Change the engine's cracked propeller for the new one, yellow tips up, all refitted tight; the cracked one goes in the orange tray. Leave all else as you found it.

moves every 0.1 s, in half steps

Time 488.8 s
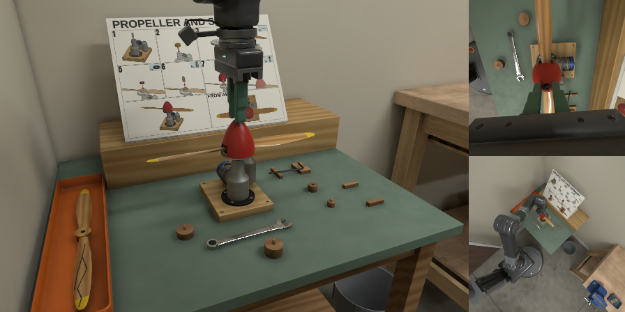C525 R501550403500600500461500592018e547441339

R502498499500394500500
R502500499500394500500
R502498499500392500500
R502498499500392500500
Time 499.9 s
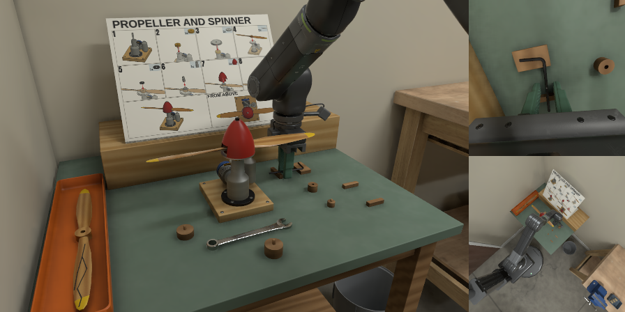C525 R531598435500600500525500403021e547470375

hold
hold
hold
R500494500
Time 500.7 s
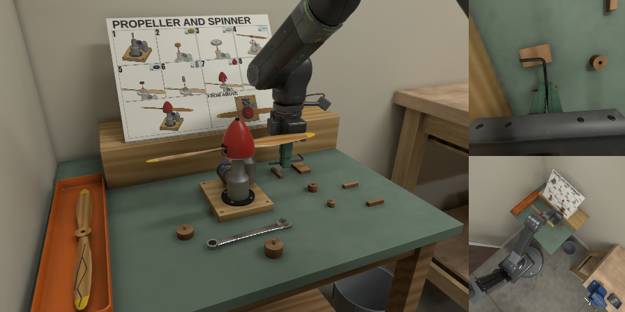C525 R531590436500600500525500403003e549466373

R501474502
hold
hold
hold
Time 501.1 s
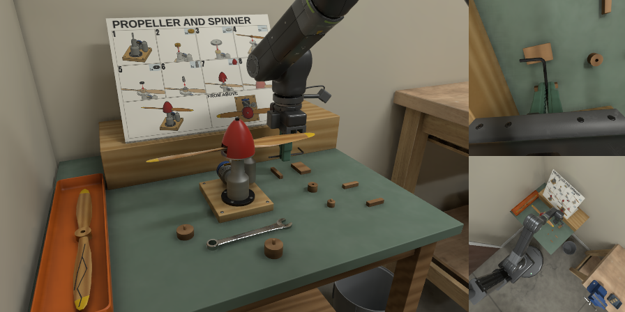C525 R531587436500600500525500403003e549465372

R499480503
R498456505
R500430504
R500414504
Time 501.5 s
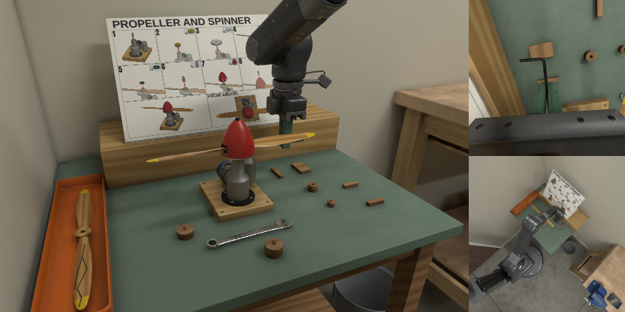C525 R530579437500600500525500403003e551461369

R499402503
R499402498502502499500
R498428496513512499500
R496456495524526501500
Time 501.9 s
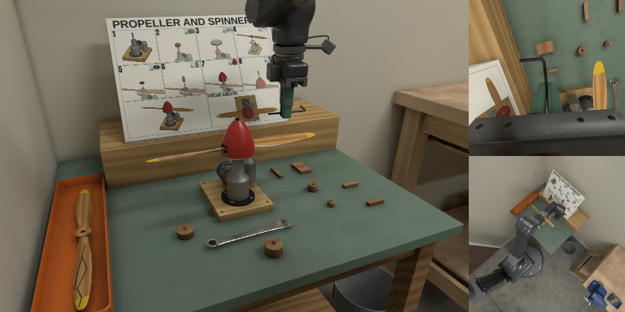C525 R530560438500600506519506402003e554451362

R491464493540538507500
R485456491551546518500
R482450488549548529500
R479454487543544540500
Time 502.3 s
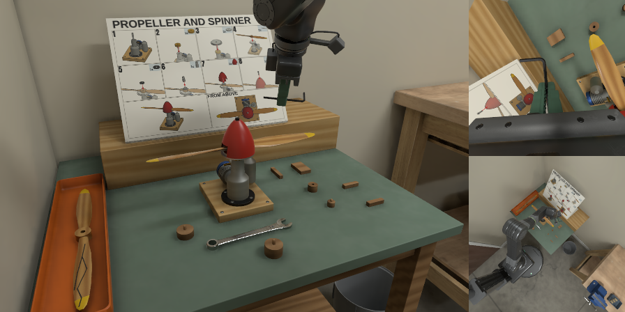C525 R527552436495593536488536407003e557440348

R475460487532534551500
R473462483525524555500
R477464481519508551500
R476470480516494543500
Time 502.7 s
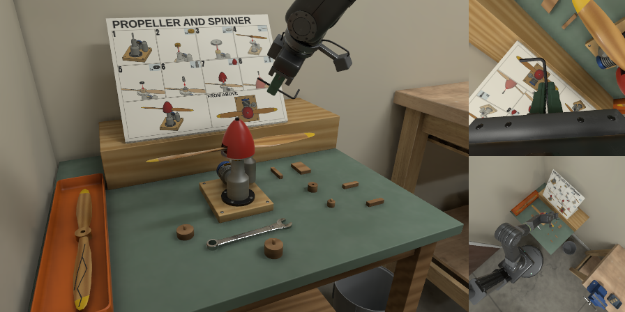C525 R521543433468576557456542420003e563434339

R477474481516488537500
R474476480514488538500
R474476479504494546500
R475478476493498555500
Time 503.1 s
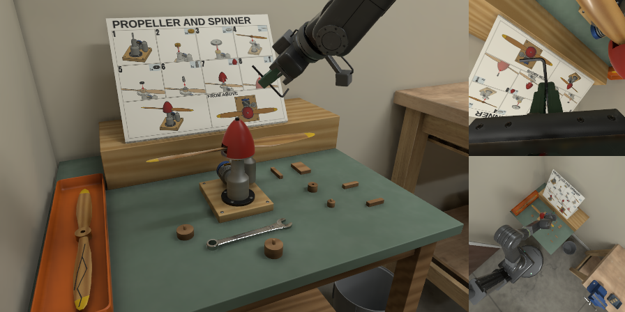C525 R515538429444558559449532420003e566433339

R471480471476500567500
R468482470460500575500
R467486468447496576500
R468488466440490573500
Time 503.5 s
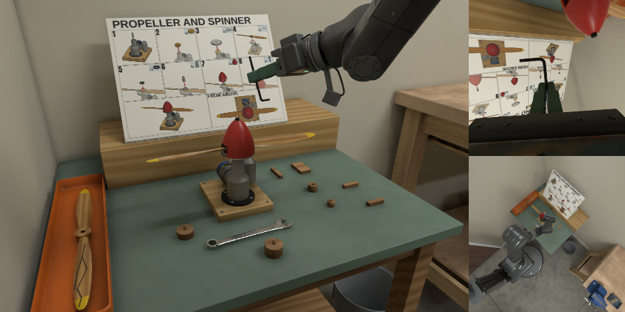C525 R509535423421540547444486418003e568436346

R470490465433484567500
R470494465430478560500
R472496464427470553500
R475498467426466546500
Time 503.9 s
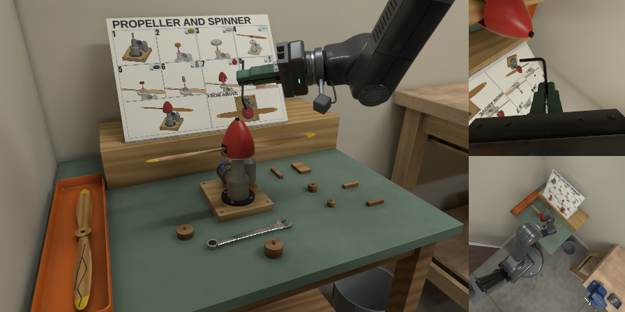C525 R501533415402513515480422440003e568445360

R482498473439468535500
R487502479458474524500
R495506487477484512500
R498512496
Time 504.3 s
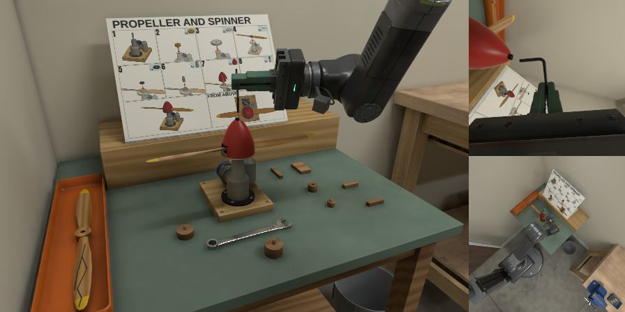C525 R499534411400500497501407463003e567454370

R500510500
R500508500
R501504497
hold
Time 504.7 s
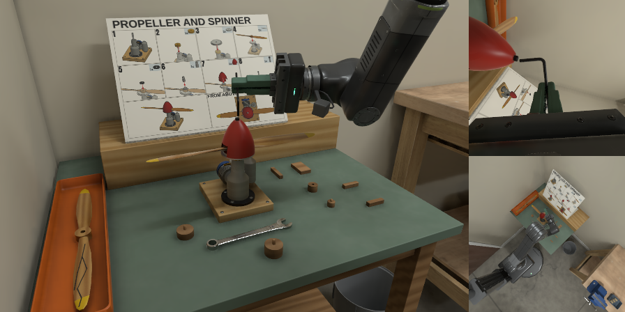C525 R499535411400500497501407463003e567455372

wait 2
R499500498
R497502499
hold
R502502499
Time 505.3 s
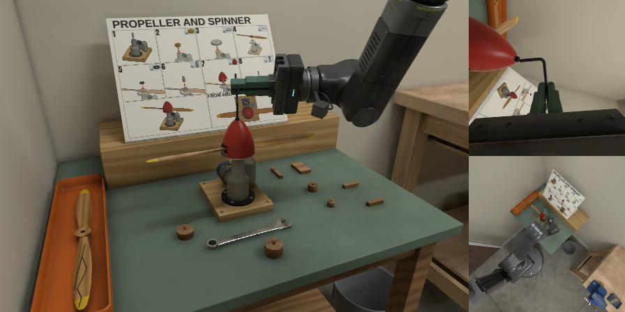C525 R498536412400500497501407462003e567456372

R501502497
hold
R500500496
R503500497498500501500
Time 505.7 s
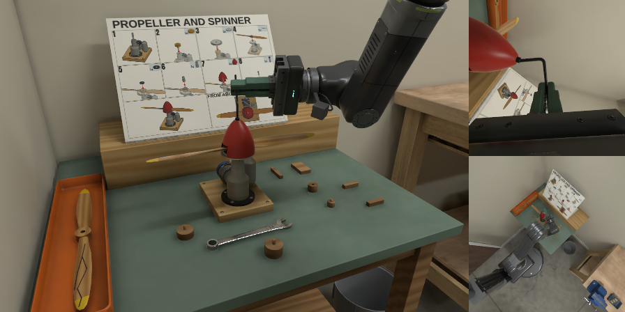C525 R498536411400500497501407463003e567456372

R501502502487500501500
R500508506476500499500
R501510508471500499500
R501510508469500498500
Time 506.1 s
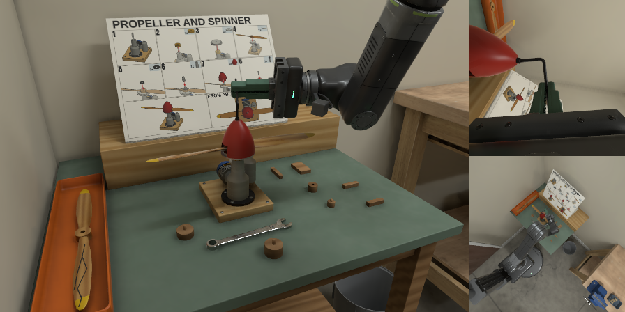C525 R498538413400500497501404474003e566458374

R501512508471500499500
R500512506473500498500
R500510504480500498500
R500508504484500498500
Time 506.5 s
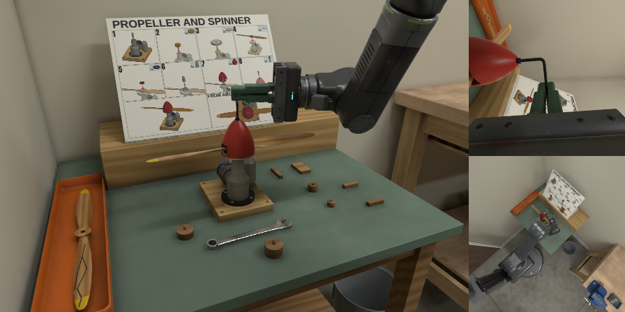C525 R498540415400500498500400496003e566460376

R501506502
hold
hold
R504500498502508499500
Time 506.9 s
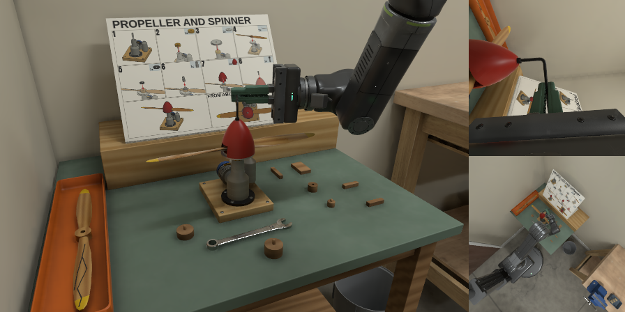C525 R498541415400500498500400500003e566461376

R506500500502516499500
R511500500502526499500
R515500500502534499500
R517500499502538499500
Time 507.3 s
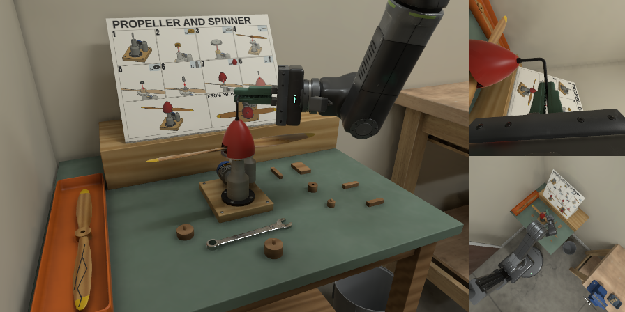C525 R501541416401500515500400500003e564457372

R516500497502538499500
R516500497502538499500
R517500495499536498500
R517500495499538498500
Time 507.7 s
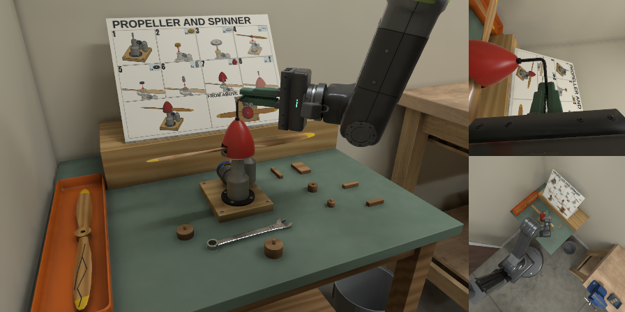C525 R504541415409499541501400500003e557454366

R518500492502538499500
R518500492502538499500
R518500490499538498500
R518500490499538498500
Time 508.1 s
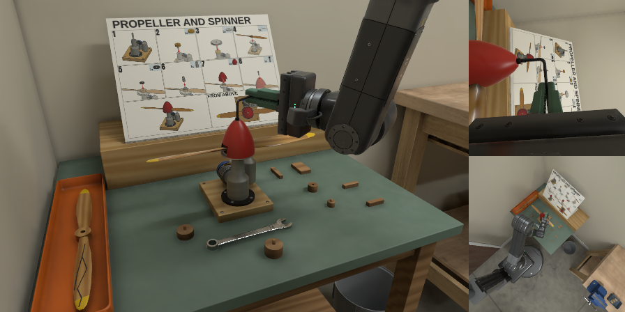C525 R507541414423499564501400500003e547452357

R517500489499538498500
R515500489499536498500
R514500487500536500500
R513500486500538500500
